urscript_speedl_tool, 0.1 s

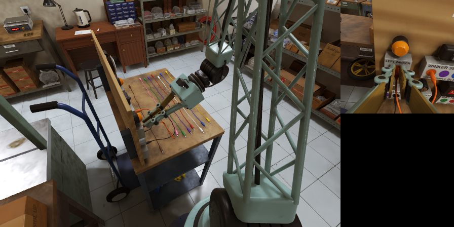R -90 511 439, -79 50 -37, -43 0 90, 10. Camera 1585, 0 73 69, 100 0 0

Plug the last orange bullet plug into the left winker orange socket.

speedl(in_tool([0.004, -0.001, -0.009, 0.00, -0.09, 0.02]), a=5)
rq_move(221)
